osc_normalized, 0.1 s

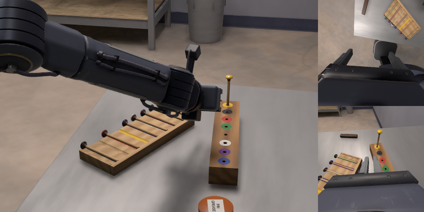R 656 156 82, 22 82 -54, 97 -20 10, 13. L 400 335 310, 0 0 -100, 0 -100 0, 110. Camera 705 -888 607, -13 88 -45, 99 14 -1

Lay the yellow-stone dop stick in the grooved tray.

[0.053, 0.029, -0.012, 0.060, 0.028, -0.043, 0.77, 0.000, 0.000, 0.000, 0.000, 0.000, 0.000, -1.00]
